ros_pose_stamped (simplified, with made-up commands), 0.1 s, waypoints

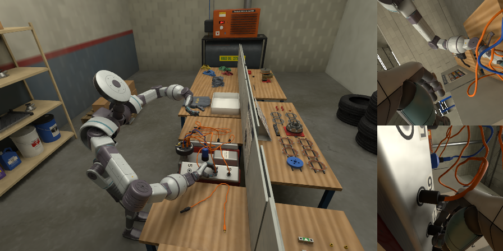R 779 -14 69, 84 25 -48, 4 86 51, 8, tips 23 40 153, 32 75 155, 9 62 149. L 643 209 454, 86 -49 -15, 49 87 0, 44, tips 21 -26 153, 34 -91 154, 9 -91 154. Base. Camera 810 -1121 1148, -16 84 -52, 99 16 -4
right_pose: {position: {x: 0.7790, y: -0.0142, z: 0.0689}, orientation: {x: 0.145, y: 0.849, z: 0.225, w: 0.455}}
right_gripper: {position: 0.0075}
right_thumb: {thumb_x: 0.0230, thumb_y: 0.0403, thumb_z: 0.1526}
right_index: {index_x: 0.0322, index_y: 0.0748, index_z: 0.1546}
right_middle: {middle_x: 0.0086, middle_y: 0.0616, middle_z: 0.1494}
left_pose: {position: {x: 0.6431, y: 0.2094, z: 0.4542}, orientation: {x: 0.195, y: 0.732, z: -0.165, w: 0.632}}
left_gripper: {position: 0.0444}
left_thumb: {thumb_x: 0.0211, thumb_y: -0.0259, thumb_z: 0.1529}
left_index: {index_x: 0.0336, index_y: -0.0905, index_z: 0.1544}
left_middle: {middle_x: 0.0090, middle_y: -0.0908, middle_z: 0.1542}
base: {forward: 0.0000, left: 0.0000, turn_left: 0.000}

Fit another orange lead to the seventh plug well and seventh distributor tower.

right_pose: {position: {x: 0.7777, y: -0.0063, z: 0.0529}, orientation: {x: 0.145, y: 0.849, z: 0.223, w: 0.456}}
right_gripper: {position: 0.0000}
right_thumb: {thumb_x: 0.0290, thumb_y: 0.0903, thumb_z: 0.1276}
right_index: {index_x: 0.0289, index_y: 0.0477, index_z: 0.1427}
right_middle: {middle_x: 0.0066, middle_y: 0.0466, middle_z: 0.1424}
left_pose: {position: {x: 0.6460, y: 0.2115, z: 0.4519}, orientation: {x: 0.192, y: 0.732, z: -0.168, w: 0.632}}
left_gripper: {position: 0.0441}
left_thumb: {thumb_x: 0.0213, thumb_y: -0.0265, thumb_z: 0.1529}
base: {forward: 0.0000, left: -0.0001, turn_left: 0.000}
